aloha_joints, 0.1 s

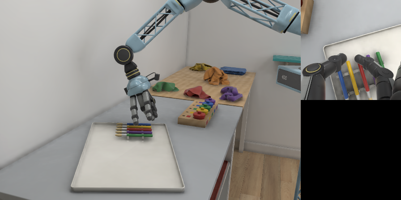R joints 31 61 23 80 -15 72 -70, 693 -175 82, -43 22 -87, 44 90 1, 17, tips 0 -22 176, 30 122 160, 0 19 178, -30 125 157. Torso joints 553. Base. Camera 962 1182 510, -18 -95 -25, -98 18 4
[0.548, 1.063, 0.400, 1.388, -0.254, 1.254, -1.225, 0.11, 0.000, -0.022, 0.176, 0.030, 0.122, 0.160, 0.000, 0.019, 0.178, -0.030, 0.125, 0.157, 0.553, 0.000, 0.000, 0.000]

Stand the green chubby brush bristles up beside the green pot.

[0.477, 1.124, 0.408, 1.270, -0.291, 1.360, -1.278, 0.12, 0.000, -0.022, 0.176, 0.030, 0.125, 0.156, 0.000, 0.019, 0.178, -0.030, 0.125, 0.157, 0.553, 0.000, 0.000, 0.000]
